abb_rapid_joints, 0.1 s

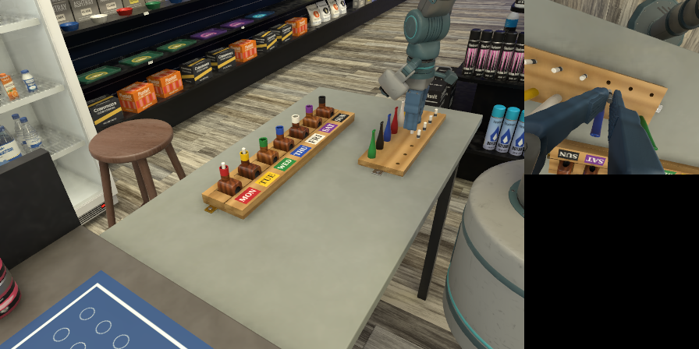R joints 25 32 121 1 27 -42, 446 -189 83, 0 1 -100, -29 96 0, 7. Torso joints 248. Base. Camera -75 642 559, 69 -47 -55, -60 -80 -8
MoveAbsJ [24.6,31.8,121.1,0.8,26.9,-42.0], vmax, fine, tool0;
g_MoveTo 7.2;
Set_torso [248.1];
Set_base [0.0,0.0,0.0];

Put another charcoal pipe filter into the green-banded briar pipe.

MoveAbsJ [21.2,26.9,119.3,0.6,33.8,-38.3], vmax, fine, tool0;
g_MoveTo 0.0;
Set_base [0.1,0.0,0.0];
